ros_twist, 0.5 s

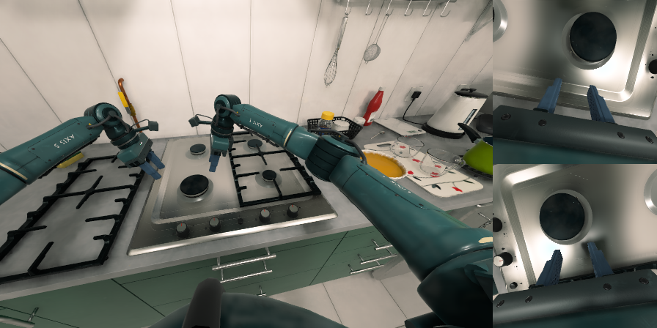R 584 14 98, 0 33 -95, 100 0 0, 44. L 589 196 91, 0 -35 -94, -100 1 0, 44. Base. Head -11 38. Camera 114 -16 452, 77 -15 -62, -19 -98 0

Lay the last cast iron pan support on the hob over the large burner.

right_twist: {linear: {x: 0.000, y: 0.000, z: 0.000}, angular: {x: 0.00, y: 0.00, z: 0.00}}
right_gripper: {position: 0.044}
left_twist: {linear: {x: 0.000, y: 0.000, z: 0.000}, angular: {x: 0.00, y: 0.00, z: 0.00}}
left_gripper: {position: 0.044}
cmd_vel: {linear: {x: 0.002, y: 0.173}, angular: {z: 0.000}}
head: {pan: 0.00, tilt: 0.00}
